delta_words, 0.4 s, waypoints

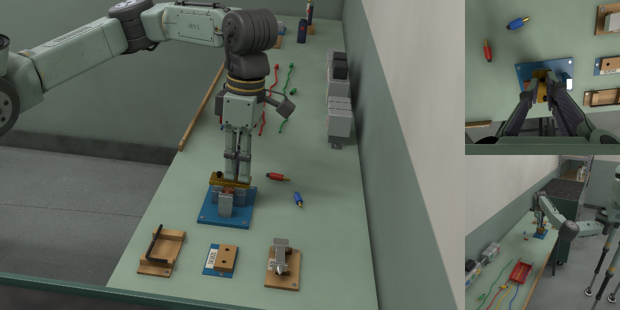R 40 467 901, 0 100 0, -26 0 -96, 15. Base. Camera 543, 3 44 90, 100 -6 0

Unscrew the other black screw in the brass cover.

R right 0 tipaway 0 close 7 B500500500
